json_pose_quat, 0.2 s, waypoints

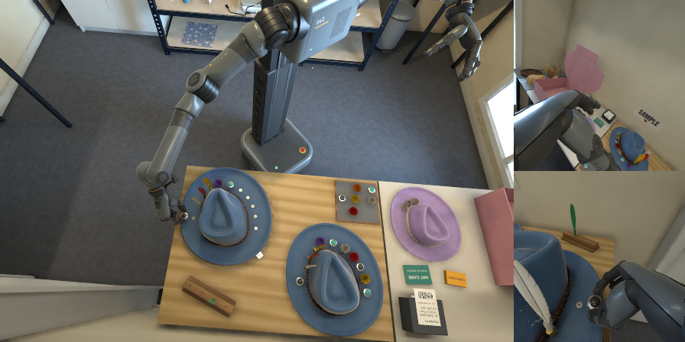R 279 -779 903, 31 39 -87, 65 -75 -10, 13, tips 16 25 124, 25 66 126, 6 44 68, -13 41 61. L 500 76 1391, 20 -83 -52, -96 -27 5, 96, tips 17 13 122, 29 -106 123, 6 -107 125, -18 -107 121. Base. Camera 638 -725 1963, -30 26 -92, 59 81 4
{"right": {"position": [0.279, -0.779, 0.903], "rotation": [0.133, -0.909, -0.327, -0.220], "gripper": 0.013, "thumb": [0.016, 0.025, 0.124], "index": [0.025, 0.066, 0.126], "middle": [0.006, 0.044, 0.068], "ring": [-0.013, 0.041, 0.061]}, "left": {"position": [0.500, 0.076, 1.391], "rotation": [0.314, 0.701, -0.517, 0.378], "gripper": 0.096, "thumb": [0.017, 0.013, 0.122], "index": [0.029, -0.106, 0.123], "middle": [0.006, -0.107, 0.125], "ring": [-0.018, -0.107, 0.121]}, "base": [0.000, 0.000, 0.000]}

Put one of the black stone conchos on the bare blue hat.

{"right": {"position": [0.279, -0.780, 0.904], "rotation": [0.132, -0.910, -0.327, -0.219], "gripper": 0.000, "thumb": [0.017, 0.031, 0.123], "index": [0.025, 0.060, 0.124], "ring": [-0.013, 0.042, 0.060]}, "left": {"position": [0.499, 0.076, 1.392]}}
